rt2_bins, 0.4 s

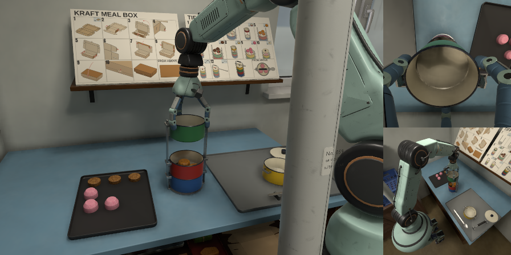R 492 184 248, 0 5 -100, 45 89 4, 113, tips 0 -71 147, 53 26 147, -55 29 147. Base. Camera -277 431 545, 88 -31 -37, -32 -95 3

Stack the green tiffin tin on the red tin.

0 128 128 80 128 128 128 80 128 128 128 129 128 128 128 128 128 128 128 128
